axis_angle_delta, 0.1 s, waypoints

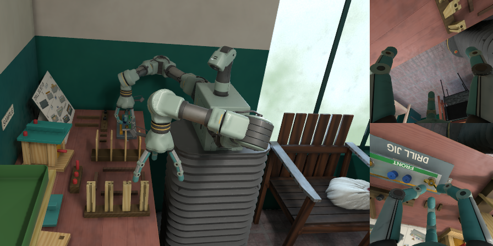R 410 -341 85, 1 0 -100, 22 97 0, 25, tips 0 -20 146, 18 10 147, -18 10 147. L 339 419 288, 0 0 -100, 0 -100 0, 142, tips 0 82 147, 71 -41 147, -71 -41 147. Base. Camera 493 1381 946, -21 -87 -44, -98 18 10

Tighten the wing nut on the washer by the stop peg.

right position: -0.1 0.2 -0.4; rotation: 0.00 0.01 1.00 7.0; gripper: 2.5; index: 0.0 0.0 0.0; middle: 0.0 0.0 0.0
left position: 0.0 0.1 0.0
base: 0.0 0.0 0.0
